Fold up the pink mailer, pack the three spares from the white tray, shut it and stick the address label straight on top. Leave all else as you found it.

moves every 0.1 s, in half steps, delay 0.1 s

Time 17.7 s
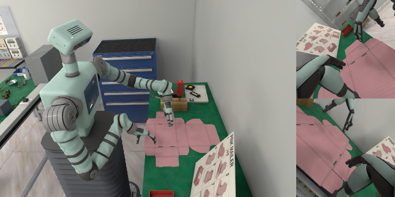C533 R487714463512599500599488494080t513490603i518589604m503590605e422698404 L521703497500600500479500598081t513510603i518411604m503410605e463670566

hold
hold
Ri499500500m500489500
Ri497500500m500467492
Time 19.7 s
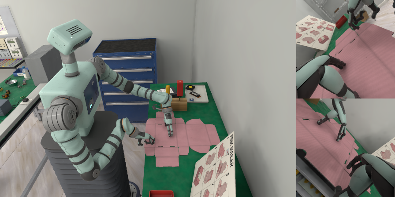C533 R488725468512599499599488497031t513509594i513569594m505536562e424698404 L521727500501600499478501597081t513510603i518411604m503410605e456679561

Rt500500499i500500499
Rt500496498i500505499m500500501
Rt500497498i500503499
Lm500501502
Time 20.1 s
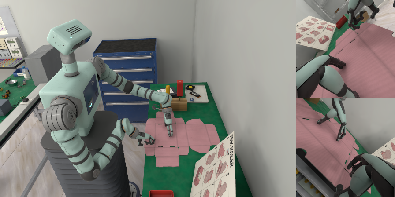C533 R488726468512599499599488497029t513511592i513568592m505536562e424698404 L521727501501600498478502597081t513510603i518411604m504410604e456679561

hold
hold
hold
L498508490
L499508480
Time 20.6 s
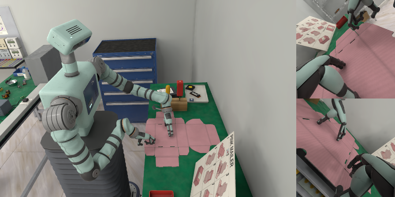C533 R488726468512599499599488497032t513509591i513570591m505536563e424698404 L521727501501600498477502597081t513510603i518411604m504410605e456679561

L497508470
R502498498 L495508462m500494500
Re508498497 L497510458m501491500
L497510458m501489500
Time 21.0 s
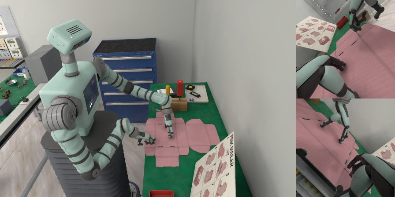C533 R488726468512599499599488497032t513509591i513570591m505536563e425698403 L521727494501600498477503597081t513511603i518411604m503418606e458680557

L497510460m501488500
L497510462m501487499e509508470
L496510466m501487499e507508472
L497508472m501488499
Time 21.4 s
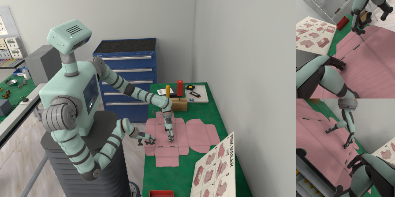C533 R488726468512599499599488497032t513509591i513570591m505536563e425698403 L521727488501600498477503597081t513511603i518411604m503414606e459681554

Lm501491499
L497506492m501495500
Lm501499500
Lt500497501m501501501
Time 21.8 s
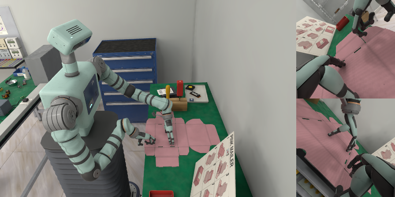C533 R489726468512599499599488497032t513509591i513570591m505536563e425698403 L520728484501600498477502597081t512512603i518411604m503403604e459682551

R498498500 L498502498m501503501
R500498510 L499486506m501505501
R500498522 L499470518t501497501m501506501
R499496529 L499472543m500505501
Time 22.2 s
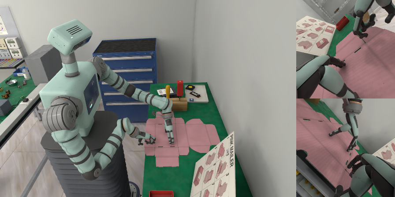C533 R489726469512599499599488497032t513509591i513570591m505536563e425698404 L521726485500600499477501597081t512510603i518411604m504406605e460681552

R497498531 L497488565t500501500m499503500
R497498531 L497500565
R497498529 L499508551
R499498527 L499516527
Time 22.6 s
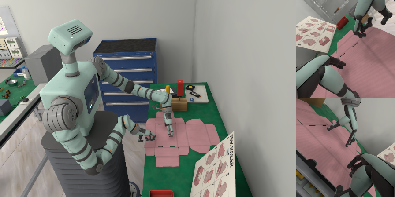C533 R489726476512599499599488497032t513509591i513570591m505536563e426698410 L521724498500600499478501597081t513511603i518411604m504410605e458679560

R500498526e514496522 L499520506
R500498526e516494520 L500520498
R499498527e517494517 L498520500
R499498516 L496520501
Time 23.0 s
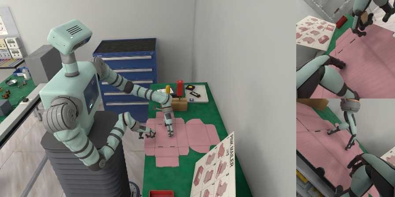C533 R489726483512599499599488497032t513509591i513570591m505536563e429697416 L521727500501600498478502597081t513511603i518411604m504411604e456679561

hold
Lm500500502
hold
hold
